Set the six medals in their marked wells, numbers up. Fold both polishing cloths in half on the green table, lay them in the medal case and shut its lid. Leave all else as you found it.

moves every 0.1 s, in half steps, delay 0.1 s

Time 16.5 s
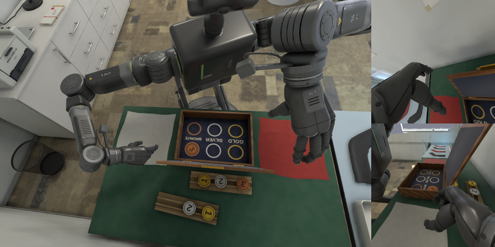C564 R438682312517579558596499473036t515512624i515582625m506543574r490540566l478539559e378643359 L543607289500600500470500595096t515512623i521394624m504394625r487393622l472396602e596587357

R514522404503482503500e550478381
R542520416500484503500e558480390
R572514440499488501500e555484412
R596512461499492501500
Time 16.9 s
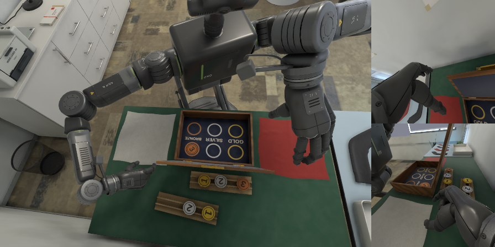C564 R438687293510576564599500485036t515512624i515582625m506543574r490540566l478539559e387639335 L543608288500600500470500595096t515512623i521394624m504394625r487393622l472396602e596587357

R608508474
R614506483
R614506486
R614506486e554496449
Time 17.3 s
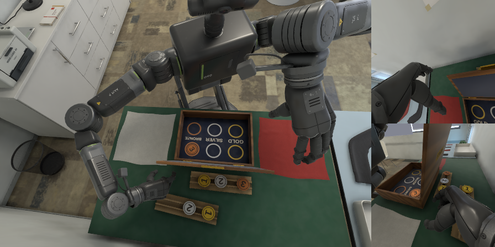C564 R459690286507576564599501488036t515512624i515582625m506543574r490540566l478539559e398638322 L544608289500600500470500595096t515512623i521394624m504394625r487393622l472396602e596587357

R612506484
R611506486e559510455
R595510490e555526462
R578516492e546532470
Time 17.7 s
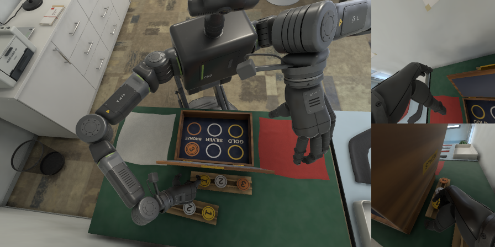C564 R483691282507577564599501488036t515512624i515582625m506543574r490540566l478539559e410638311 L544608289500600500469500595096t515512623i521394624m504394625r487393622l472396602e596587357

R550528494
R526532498
R508520500
hold
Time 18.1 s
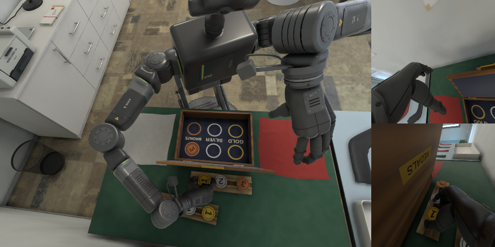C564 R494697280507577564599501488036t515512624i515582625m506543574r490540566l478539559e417644306 L544608288500600500469500595096t515512623i521394624m504394625r487393622l472396602e595587357

hold
hold
R500516500
R500532500
